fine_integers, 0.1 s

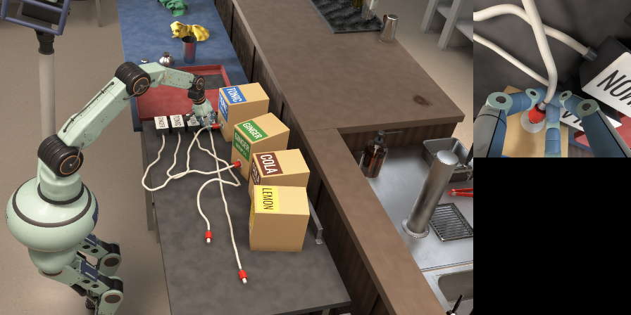R 574 340 55, 28 0 -96, -2 100 -1, 3, tips 0 -16 146, 1 3 146, -7 6 141. Base. Camera 194 -1452 1504, 21 72 -67, 97 -23 7
57448,34000,5455,-347,28583,-31,265,0,-1574,14571,82,313,14554,-711,553,14114,0,0,0

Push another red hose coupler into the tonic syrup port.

58378,34124,5395,-281,28562,-36,4311,0,1967,11984,-3707,-2102,9761,2343,-1336,11068,1,3,0
